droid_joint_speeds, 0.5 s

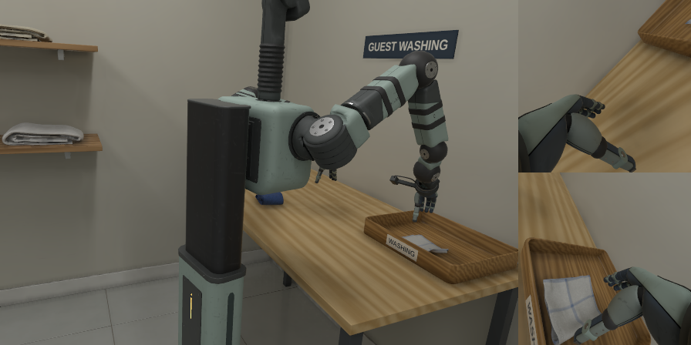R joints 132 8 -10 114 -25 19 -28, 524 -210 132, 6 8 -100, 95 29 8, 81, tips 13 -10 103, 18 86 105, 4 90 105, -11 90 102. L joints 103 47 69 111 58 28 -31, 527 198 137, -1 -1 -100, -100 1 1, 81, tips 13 11 103, 17 -88 104, 3 -90 106, -11 -90 102. Torso joints 761. Base. Camera -603 -824 548, 59 76 -26, 80 -60 6

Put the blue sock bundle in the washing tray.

[0.11, -0.43, 0.28, 0.10, 0.80, 0.01, 1.19, 0.00, 0.000, 0.000, 0.000, 0.000, 0.000, 0.000, 0.000, 0.000, 0.000, 0.000, 0.000, 0.000, 0.00, -0.05, 0.00, 0.00, 0.05, 0.02, 0.09, 0.01, 0.000, 0.000, 0.000, 0.000, 0.000, 0.000, 0.000, 0.000, 0.000, 0.000, 0.000, 0.000, 0.000, 0.000, 0.000, 0.000]
